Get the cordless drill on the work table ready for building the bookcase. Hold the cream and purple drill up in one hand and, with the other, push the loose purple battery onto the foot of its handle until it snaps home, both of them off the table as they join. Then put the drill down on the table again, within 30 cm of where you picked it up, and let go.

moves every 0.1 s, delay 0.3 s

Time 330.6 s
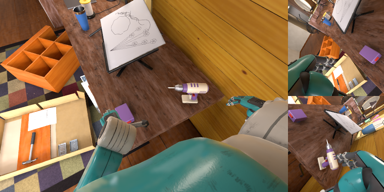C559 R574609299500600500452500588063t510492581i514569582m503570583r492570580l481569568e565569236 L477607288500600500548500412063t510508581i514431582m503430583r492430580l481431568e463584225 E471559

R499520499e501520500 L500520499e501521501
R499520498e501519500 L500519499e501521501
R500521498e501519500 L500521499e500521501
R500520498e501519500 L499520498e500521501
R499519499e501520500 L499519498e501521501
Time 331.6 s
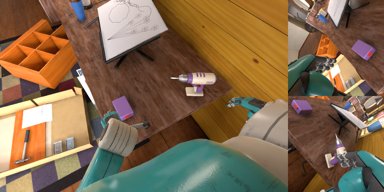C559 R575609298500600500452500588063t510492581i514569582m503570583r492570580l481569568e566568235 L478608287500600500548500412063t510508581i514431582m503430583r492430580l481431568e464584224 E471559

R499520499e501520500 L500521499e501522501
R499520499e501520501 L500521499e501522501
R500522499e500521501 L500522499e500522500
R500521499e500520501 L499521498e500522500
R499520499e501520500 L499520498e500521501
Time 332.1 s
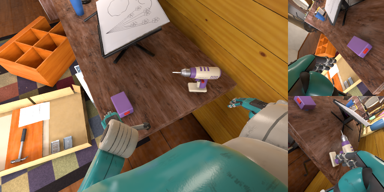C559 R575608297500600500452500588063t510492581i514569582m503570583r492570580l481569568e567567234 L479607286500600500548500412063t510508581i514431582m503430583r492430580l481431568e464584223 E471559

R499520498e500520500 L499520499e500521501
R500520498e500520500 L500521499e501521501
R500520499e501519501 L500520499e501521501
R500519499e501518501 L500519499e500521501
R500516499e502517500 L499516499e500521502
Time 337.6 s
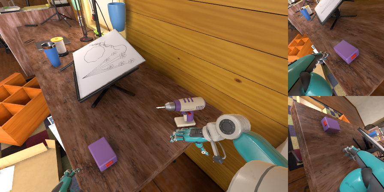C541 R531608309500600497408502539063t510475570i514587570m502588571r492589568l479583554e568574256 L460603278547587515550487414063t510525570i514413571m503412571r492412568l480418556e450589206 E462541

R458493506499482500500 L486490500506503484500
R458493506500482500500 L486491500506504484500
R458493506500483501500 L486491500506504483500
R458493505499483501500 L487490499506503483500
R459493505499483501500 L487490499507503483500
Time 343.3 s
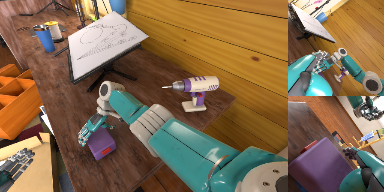C541 R462606318504600494421500438063t510475570i514587570m502588571r492589568l479583554e505562293 L434578276593464505506500400063t510525570i514412570m503412571r492412568l479417555e443580225 E462541

hold
R502499497
hold
hold
hold
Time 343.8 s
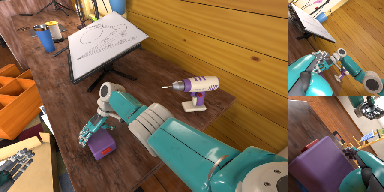C541 R462607318504600494421500438063t510475570i514587570m502588571r492589568l479583554e504562293 L434578276593464505506500400063t510525570i514412570m503412571r492412568l479417555e443580225 E462541

hold
Rt491508506
Rt492515510
Rt493515509
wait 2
Rt500505502
Rt499506502
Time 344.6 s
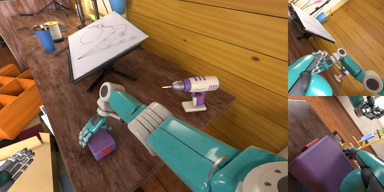C541 R462607318504600494421500438063t502487578i514587570m502588571r492589568l479583554e504561293 L434578276593464505506500400063t510525570i514412570m503412571r492412568l479417555e443580225 E462541

hold
hold
Rt509500501i500495504m500495504r500495504l502496505
hold
Rm500495504r500495504l501496505
Ri500496503m500494504r500495504l501496504
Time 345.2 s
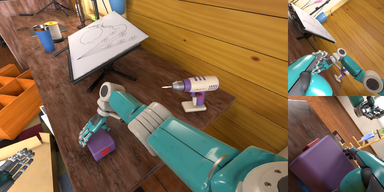C541 R462607318504600494421500438063t501493580i514587570m502588571r492588568l479583554e504561293 L434578276593464505506500400063t510525570i514412570m503412571r492412568l479417555e443580224 E462541

Ri500501500m500494504r500495504l501496504
Rm500494503r500495503l501496504
Rt501505502i500500501m500499500r500499500
Rt501525503i500491504m500495500r500497501
Rt502546497i499481507m500490502r500496502
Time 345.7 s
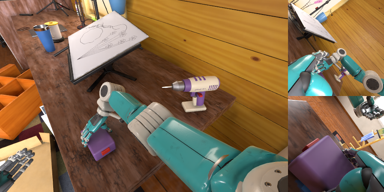C541 R462607318504600494421500438063t509491581i514583573m503580578r492581574l481577561e504561293 L434579276593464505506500400063t510525570i514412570m503412571r492412568l479417555e443580225 E462541

Rt505557486i499475507m500484503r500493503l500498502
Rt504552486m500482503r501491503l500497502
Ri500477506r501490504
Ri500477506
hold
R502500496
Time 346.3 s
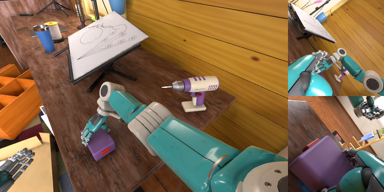C541 R462607318504600495421500438063t509501583i514580575m502579577r492580574l481576562e504561293 L434578277593464505506500400063t510525570i514412570m503412571r492412568l479417555e443580225 E462541

hold
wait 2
R501492498 L503498500498502498500
R500484500 L505497502495504495500
R500474501 L507497503492505493500e498499501
R501467501499501501500 L509497504490507491500e497499500
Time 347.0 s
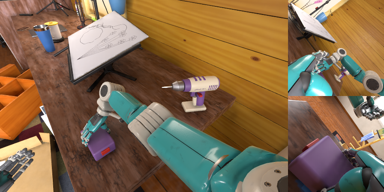C541 R462607318504600495421500438063t509500583i514579575m502579577r492580574l482576562e504561293 L434579276593464506506500400063t510525570i514412570m503412571r492412568l479417555e443580225 E462541

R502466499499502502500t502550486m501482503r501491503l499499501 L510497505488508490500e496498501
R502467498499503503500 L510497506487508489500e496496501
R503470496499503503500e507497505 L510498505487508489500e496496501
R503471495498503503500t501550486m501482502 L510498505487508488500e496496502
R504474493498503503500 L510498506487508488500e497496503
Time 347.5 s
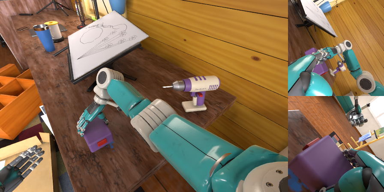C542 R461594319503600494421499439063t511500583i514579575m502579577r491579575l481575562e506560294 L437577279588452502494485401063t510525570i514412570m503412571r492412568l479417555e443580224 E462541

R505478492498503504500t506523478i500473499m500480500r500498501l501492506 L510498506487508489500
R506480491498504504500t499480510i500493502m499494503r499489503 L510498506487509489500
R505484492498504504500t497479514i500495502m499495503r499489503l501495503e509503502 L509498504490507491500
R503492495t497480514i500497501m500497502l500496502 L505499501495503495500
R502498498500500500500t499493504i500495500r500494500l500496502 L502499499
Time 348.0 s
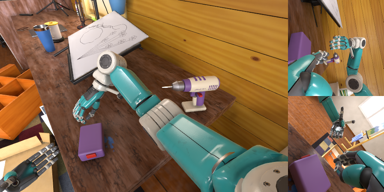C541 R462581317497600491418492444000t513550568i514553581m503558580r492571578l481573564e510562295 L441576283576435503474466410063t510525570i514412570m503412571r492412568l479417555e442579224 E462541

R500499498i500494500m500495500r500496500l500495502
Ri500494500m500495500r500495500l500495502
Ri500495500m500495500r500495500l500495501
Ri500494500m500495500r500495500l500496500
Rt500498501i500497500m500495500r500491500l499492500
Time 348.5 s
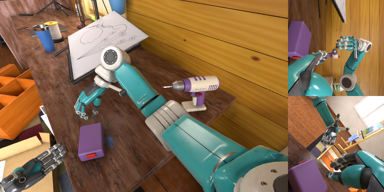C541 R463577316494599490416489447007t510530582i514545583m503549583r492558580l482562571e513563296 L443576285570429505466460415063t510525570i514412570m503412571r492412568l479417555e443579225 E462541

R500502498500502499500t500484501i500513500m500508500r501500500l499500500 L501499496502499500500
R498506498500504499500t500467500i500526500m500521500r500514500l500511496 L501499493505497501500
R496511498500506498500t500461496i500534495m500530497r500528496l500520492 L500500489508495501500
R495514498500509496500t500464491i500533488m500536487r500533488l498525484 L500501486511494502500
R493516498500512495500t499473487i500524487r500524488l498518486 L500501484513493502500
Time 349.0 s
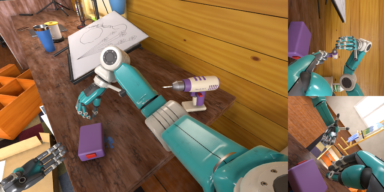C541 R463577315494599490416489447006t510527583i514541583m503544583r492549580l482552573e513563296 L443576284570429505466461414063t510525570i514412570m503412571r492412568l479417555e443580225 E462541

R492517499500513495500t500484490i500514491l499510491 L500501483514492502500
R492519499500512496500t500492493l500505495 L500502483514492502500
R493520498500510496500 L500502484514492502500e501503493
R496519498500507497500 L500501486512493502500e499502494
R498518499500505498500 L500501488510494502500
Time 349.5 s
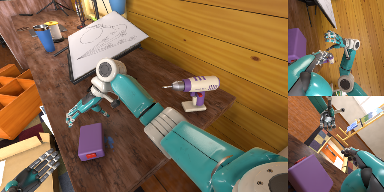C541 R460585315499599490407495463063t510480574i514585572m503586572r492587570l480581557e512566293 L443577278572431499478478405063t510525570i514412570m503412571r492412568l479417555e446583220 E462541

R499515499 L500500490508496501500
R500511498 L501500493505497501500
R501506498 L501499495503498500500
hold
Rl500501498
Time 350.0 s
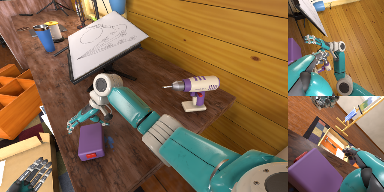C541 R457595316503599489403500475063t510475570i514587570m503588570r492588569l480582556e511569291 L442578271575434494490497401063t510525570i514412570m503412571r492412568l479417555e447585217 E462541

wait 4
R502498498 L502498498
hold
hold
hold
R500505498
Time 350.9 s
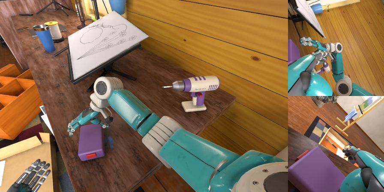C541 R457596315503599490403500475063t510475570i514587570m503588570r492588569l480582555e511570291 L442578270575434494491500400063t510525570i514412570m503412571r492412568l479417555e448586216 E462541

R500511498
R500515499501501500500l500501499
R500515499
R500514499
R500511499
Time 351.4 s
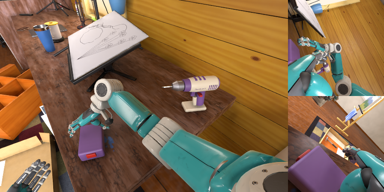C541 R457599315503599490403500474063t510475570i514587570m503588570r492588569l480583555e511570290 L442578270575434494491500400063t510525570i514412570m503412571r492412568l479417555e448586216 E462541

R500508499
R501505498
R501503498
R501502499
hold
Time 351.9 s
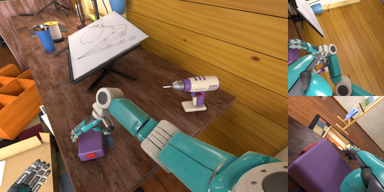C541 R456606315503599490403500475063t510475570i514587570m503588570r492588569l479583554e510571289 L442578270575434494491500400063t510525570i514412570m503412571r492412568l479417555e448586216 E462541

hold
hold
Rt491508506
Rt492515510
Rt493515509
hold
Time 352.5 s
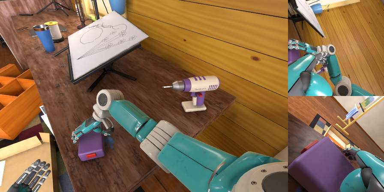C541 R456607316503599490403500475063t510476570i514587570m503588570r492588569l479583554e510571289 L442578270575434494491500400063t510525570i514412570m503412571r492412568l479417555e448586216 E462541

Rt499506502
R501499498t498508502
Rt497509502
Rt495510501
Rt493507499
Rt491504496
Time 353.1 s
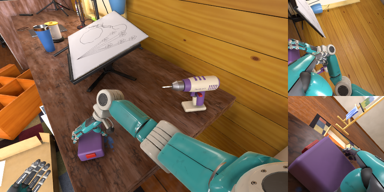C541 R456607316503600490403500475063t501491579i514587570m503588570r492588569l479583554e510571289 L442578270575434494491500400063t510525570i514412570m503412571r492412568l479417555e447586216 E462541

Rt493500497
Rt498500499
Rt501496500m500495504l501496505
Rt510487498
Rt517481493l501496505
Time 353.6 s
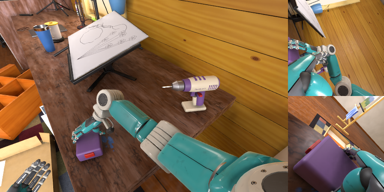C541 R456607316503600490403500476063t492496577i514588570m503588570r492589568l479583554e510571289 L442578270575434494491500400063t510525570i514412570m503412571r492412568l479417555e448586216 E462541

Rt513501503i500493505m500497501r500498501
Rt508527508i500484508m500492502r500496503
Rt506545508i499477509m500488503r500494504
Rt506541502i499479507r500495503
Rt506539499i499477507m500487504r500494503l501499501
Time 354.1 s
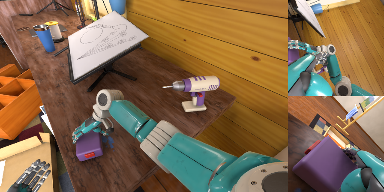C541 R456607315502600490403500475063t506481574i514587571m503585573r492588568l481579559e510571289 L442578270575434494491500400063t510525570i514412570m503412571r492412568l479417555e448586216 E462541

Rt505537499i499476507m500486504
Ri499475507r500494503
Rt504532498m500485504r500494504l500499501
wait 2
R502498498t503533497r501494503
R502495498
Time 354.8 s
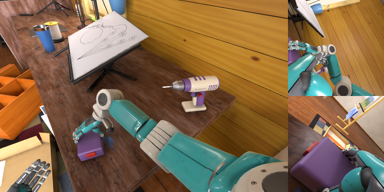C541 R456607316502600490403500475063t509501582i514580574m503581575r492583572l481577561e510571289 L442578270575434494491500400063t510525570i514412570m503412571r492412568l479417555e448586216 E462541

R502491499
R501487499
R501486498t500536496i500478505m501489502
R501485498
R501487499
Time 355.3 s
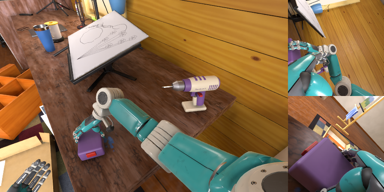C541 R457605315503599490403500475063t511499582i514578575m503579576r492581573l481577561e511571289 L442578270575434494491500400063t510525570i514412570m503412571r492412568l479417555e448586215 E462541

R500490499t499536496
hold
R501497498
hold
hold
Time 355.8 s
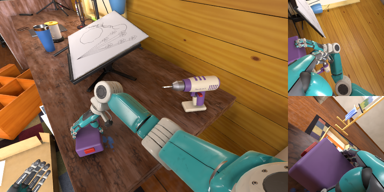C541 R456599315503600490403500475063t509499582i514578576m503579576r492581573l481577561e511570290 L442578270575434494491500400063t510525570i514412570m503412571r492412568l479417555e448586215 E462541

R500489501 L502498501498502499500
R499480503 L503498503495504498500
R498472504499500501500 L505498505492506496500
R499468504 L506499506490508494500
R500467503499501502500 L506499508489509493500
R502468501499501503500 L506498509488509493500
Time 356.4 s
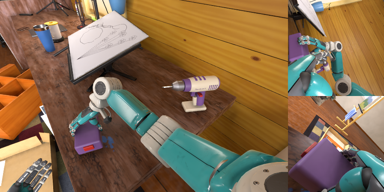C541 R456596316503599490403500475063t508499582i515578576m503579576r492581573l481577561e510568291 L443578271574433494489497401063t510525570i514412570m503412571r492412568l479417555e448585216 E462541

R503470498499501504500 L506498508487509493500
R505473496499501503500 L506499508487510493500
R506476495498502504500t500535496i499478505m501488502 L506499508487510493500
R506478494498502504500 L505499508487510493500
R507480492498501504500 L505499508487509493500
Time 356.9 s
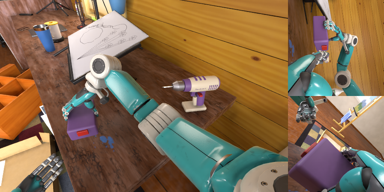C542 R456580318499599488403496477063t508499582i515578576m503579576r493581573l481577561e509563294 L445577275564424498472479406063t510525570i514412570m503412571r492412568l479417555e448585217 E462541

R508481491498501504500 L506499508487509493500
R509483490498502505500 L506499508487510492500
R509485489498502505500 L506499508487510492500
R509487488497502505500e511504501 L506499508487510493500
R509488487497502506500e512504501 L505498508487509493500
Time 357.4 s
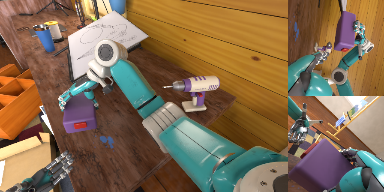C542 R459569315492598485403488479063t507499582i515578576m504579576r493581573l481577561e512563295 L447577281554416506452463421063t510525570i514412570m503412571r492412568l479417555e447584220 E462541

R509489487497502506500e512505500 L506498508487509493500
R509490486497502505500t503536497m500489503e513504500 L506498508487510493500
R509491486498502505500e512506499 L506498508487510493500
R509492485498502506500 L505497507487509493500
R509494485497502506500 L506497507488509492500
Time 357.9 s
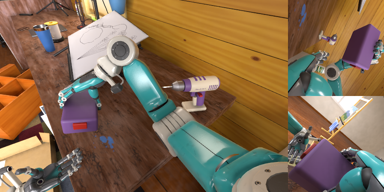C541 R463563309481596481404478484063t507499582i515577576m504579576r493581573l481577561e517567295 L450577286544412519433454441063t510525570i514412570m503412571r492412568l479417555e447582224 E462541

R508495485497502506500 L506496507488510492500
R506496485497502506500 L506495508488510493500
R504497486497501506500 L506494507488509494500
R502499488497501505500 L507493506490507494500
R499500491498502504500 L507492505492506495500
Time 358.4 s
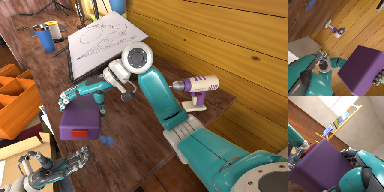C541 R467560302470593477406467489063t508498582i515577576m504578576r493580573l481577561e523571292 L452576292536412532418454466063t510525570i514412570m503412571r492412568l479417555e446580228 E462541

R494501495499501503500 L506490503494504497500
R491501498 L505490501497503498500
R494500498500500501500t503536497m500489502r499497501 L503494499499501499500
R498499498
L501498498
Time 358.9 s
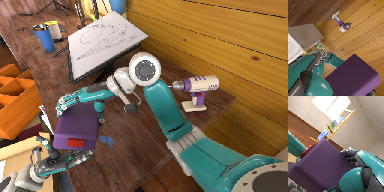C541 R467560297462589474409459493063t508498582i515577576m503578576r493580573l481577561e524575289 L455573296533415542411458484063t510525570i514412570m503412571r492412568l479417555e446579230 E462541

hold
hold
L502496498
L504493499
L505490500501501499500
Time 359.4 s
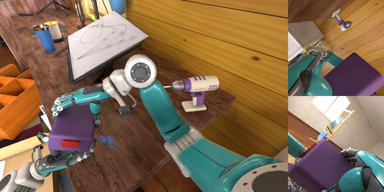C541 R465560297461589474409458493063t509498582i514577576m503578576r492580573l481577561e523576288 L456572297532416543410458485063t510525570i514412570m503412571r492412568l479417555e447579230 E462541

L506487500
L506487500
Rt500536497r501498501 L505488499
L504490499
L503493499
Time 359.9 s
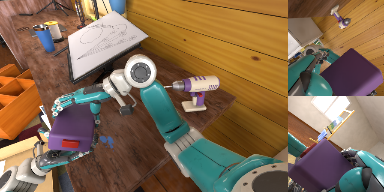C542 R465560297461589474409458493063t509498582i514577576m503578576r492580573l481577561e523576288 L458568297532415542410459486063t510525570i514412570m503412571r492412568l479417555e447580230 E462541

L502496498
hold
hold
hold
hold
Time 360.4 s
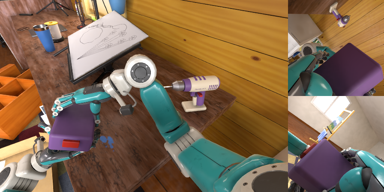C541 R465560297461589474409458493063t508498582i514577576m503578576r493580573l481577561e523576288 L459564298532415542410459486063t510525570i514412570m503412571r492412568l479417555e448580229 E462541

hold
L500499498
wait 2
L500499498t500496504i500506504m500506504r500505504l502504505
hold
Li500505504m500505504r500505504l502504505
Lt500498502i500504503m500505504r500505504l500499499
Lt500498501i500504503m500505503r500505503
Lt500498501i500505503m500506503r500505503
Lt500497502i501500500m500505503r500500499
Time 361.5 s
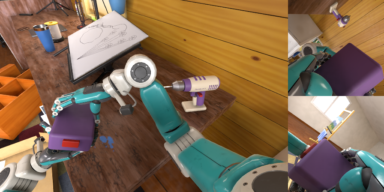C541 R465560297461588474409458493063t508498582i514577576m503578576r493580573l481577561e523576288 L459564298532415542410459486063t510521573i514418574m503418575r492417572l481420558e447580229 E462541

Lt500497502i500499499m500500501r500499499
Lt500497502i500499499m500499499
Lt500497502m500500499r500499500
Lt500497502
Rt502536497r499497502 Li500499500
Lt500498501
hold
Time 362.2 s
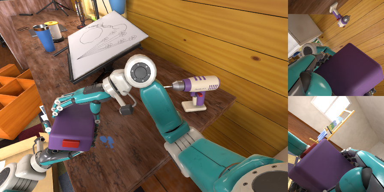C541 R465560297461589474409458493063t508498582i514577576m503578576r493580573l481577561e523576288 L459564298532415542410459486063t510516577i514419575m503421578r492418573l480418556e447580229 E462541

hold
Lt500498501i500505503m500502501r500501501
Lt500483504i499512505m500507502r500503501l500501501
Lt502464503i499521506m500512502r500506503l500501502
Lt505453496i499527505m500515502r500507503l500502502
Li500526505m500516502r500506503
Lt503460494i500527504m500518502r500506503l501502502
Rt502538495i499473505m501483504l500496503 Lt503460494r500506503
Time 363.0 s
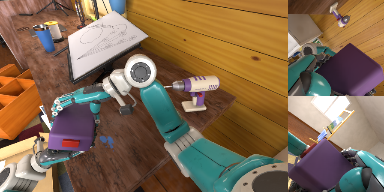C541 R465560297461588474409458493063t508498582i514577576m503578576r492581573l481577561e523576288 L459564298532415542410459486063t510504581i514423577m503423578r492421574l480419557e447580229 E462541

Rt502540493r501497501l500495504 Lt502459493l500501501
R501499498500500500500 Lt502458493
hold
R500498498t502541492i500473505l500498502
hold
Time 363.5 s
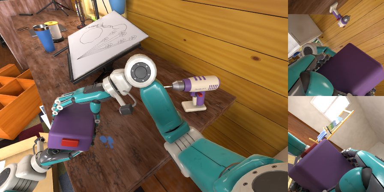C541 R465560297461588474409458494063t508499582i514577576m503578577r492580574l481575563e523576288 L459565297532415542410459486063t512502582i514424577m502424579r492422575l481421559e448580229 E462541

hold
Lt500458493m501517502r501505502l499501501
R501500498t503538494i500476505m501486503r501498501
Rt499518501i500490504m500494502r500499500l500499501 L500498498500500500500
Rt500499500i500501500m500501500r500501500l500501500
Rt500497499i500502498m500502498r500503498l500503497
Rt499496498i500504497m500504496r500505497
Rt499489495i500506495m500508493r500505496l498511486
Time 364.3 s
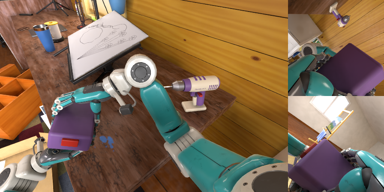C541 R465560297461588474410458494063t508498582i514577577m503578577r492580573l481575563e523576288 L459564297531415542410459486063t511502582i514424577m503424579r492423576l481421560e448580229 E462541

Rt500483491i500507495r500505497l498509489 Lt499458493i500527505m501518502
Rt502484491i500505497m500505497r500503498l498506493
Rt503490493l500501499
Rt502495496 Lt497458493i500528504r501504502
Rt501498498 Ll500500499
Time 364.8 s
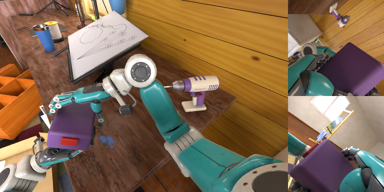C541 R465560297461588474409458493063t507486578i514585571m503586571r492586570l480583554e523576289 L459564297532415542410459486063t512503582i514424577m503424579r492423576l481422560e448580229 E462541

R504494501500501500500
R509487504500503499500
R518483510500507497500
R528483516500511496500
R533487520500514495500
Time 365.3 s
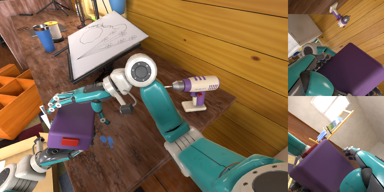C541 R466559298461588474409458494063t510476570i514587570m503588570r492588569l479584553e523575289 L459564297532415542410459486063t511503582i515424578m504424579r493422576l481422560e448580229 E462541

R535491522500516494500e530487509
R535495522500518493500 L501498498
R535497522499518493500 L502497498
R534499522499518493500e527490500 L502497497
R533501522500517493500e530488498 L502497497500500499500
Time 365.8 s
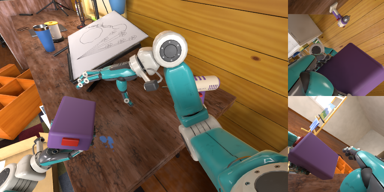C542 R480552307463591482407465513063t510476570i514587570m503588570r492588569l479584553e533569294 L459564297532415542410459486063t511503582i515424578m504424579r493422576l481421560e447580228 E462541

R533502522500517494500 L502497497
R533503522500518494500 L502497497
R532504522500518493500 L502497497
R532505522500517493500 L503496496500501499500t500458493m499518502r499504502
R532506522500517493500 L503496496
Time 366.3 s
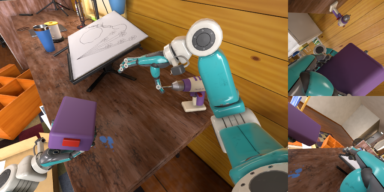C542 R498553320470595491413476543063t510476570i514587570m503588570r492588569l479584553e548564294 L460564297531415542410460486063t510503582i515424578m504424579r493422576l481421559e448581228 E462541

R532506522500518493500 L503497497
R532507521500518493500 L503497497
R532507521500518493500 L503496497
R532508521500518493500 L503495496500500499500
R531509522500517494500 L504496496
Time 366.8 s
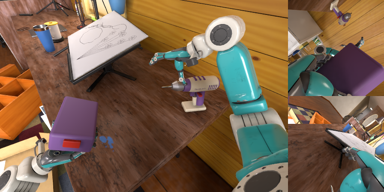C542 R515556333480598499429487570063t510476570i514587570m503588570r492588569l479584553e556561291 L461563296531415542409461487063t511503582i515424578m503424579r493422576l481421559e448582227 E462541

R531510522500517493500 L504496496
R531512521500518493500 L503496496500501499500
R530512520501517493500 L503496496
R529513520500516494500 L503497496
R526513517500514494500l500500501 L503497496
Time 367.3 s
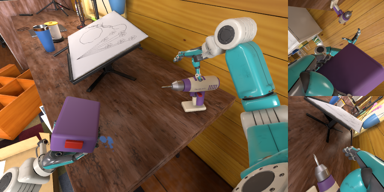C542 R532561346493600502454494589063t510476570i514587570m503588570r492588569l479584553e559558290 L463562295530415543409461487063t511503582i515425578m503424579r493422576l481421559e449583225 E462541

R521514514500512495500 L503497497500500499500
R515513510500509496500 L503497497
R510512506501506498500 L502497497
R505509501501503499500
hold
